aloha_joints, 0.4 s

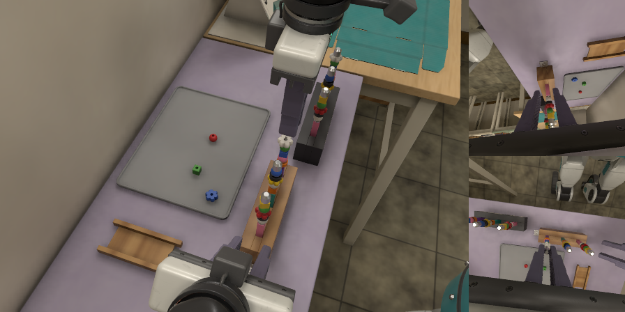R joints 125 57 -109 119 -68 91 -116, 372 -244 186, 0 0 -100, 8 100 0, 12. L joints 108 29 -117 112 -56 27 145, 384 -72 112, -5 -70 -71, 100 -7 -1, 28. Torso joints 306. Base. Camera 355 151 605, 14 -59 -79, -96 -27 3
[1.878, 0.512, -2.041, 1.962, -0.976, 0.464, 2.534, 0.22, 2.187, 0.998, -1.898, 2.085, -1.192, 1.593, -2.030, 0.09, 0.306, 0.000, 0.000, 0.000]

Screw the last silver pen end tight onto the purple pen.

[1.877, 0.512, -2.041, 1.962, -0.976, 0.465, 2.534, 0.22, 2.137, 1.012, -1.917, 2.124, -1.251, 1.544, -2.010, 0.00, 0.306, 0.000, 0.000, 0.000]
